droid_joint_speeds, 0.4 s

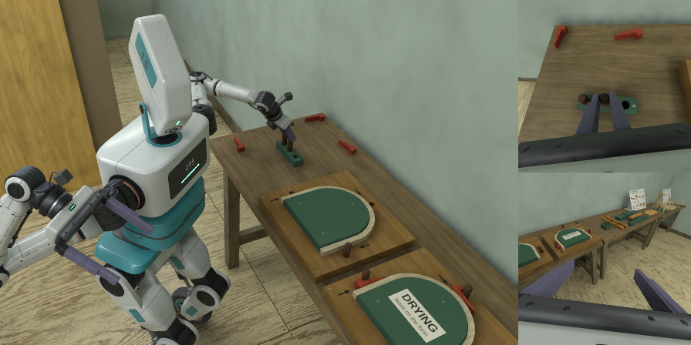R joints 113 125 -36 135 -54 89 22, 242 -387 403, 86 11 -50, 8 -99 -8, 128. L joints 97 129 -97 134 -126 80 70, 242 612 98, 26 49 -83, 88 -47 0, 20. Torso joints 303. Base. Camera 744 -891 1157, -31 72 -62, 91 41 3

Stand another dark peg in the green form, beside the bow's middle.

[-0.01, -0.01, 0.01, 0.00, 0.00, 0.00, 0.00, 0.00, 0.07, -0.33, 0.36, -0.06, 0.30, 0.33, -0.06, 1.00, -0.001, 0.000, 0.000, 0.000]
